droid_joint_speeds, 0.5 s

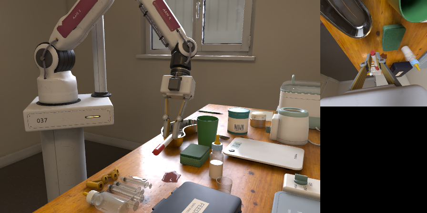R joints -57 39 105 -41 46 -53, 397 345 79, 37 -29 -88, 62 79 0, 16. Camera 1091 101 333, -93 28 -23, 29 96 0

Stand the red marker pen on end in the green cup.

[0.00, -0.13, 0.07, -0.01, -0.07, 0.10, 0.93]
